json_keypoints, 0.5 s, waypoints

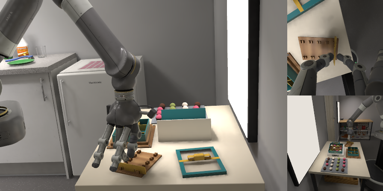R 446 -248 68, -6 -5 -100, -78 -62 8, 8, tips 0 -16 175, 30 125 157, 0 15 178, -30 125 157. Base. Camera 167 -1112 515, 36 89 -28, 91 -40 -9
{"arm": {"points": [452.8, -242.4, 188.0, 456.5, -239.3, 67.3, 434.7, -256.5, 69.4], "thumb": [0.0, -16.2, 175.4], "index": [30.3, 124.6, 156.9], "middle": [0.0, 15.0, 178.1], "ring": [-30.3, 124.6, 156.8]}, "base": [0.0, 0.0, 0.000]}

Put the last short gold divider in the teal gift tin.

{"arm": {"points": [450.5, -244.9, 158.9, 454.2, -241.9, 38.1, 432.4, -259.1, 40.3], "thumb": [0.0, -15.7, 175.8], "index": [30.3, 124.9, 156.5], "middle": [0.0, 14.9, 178.2], "ring": [-30.3, 123.9, 157.4]}, "base": [0.1, 0.0, 0.000]}
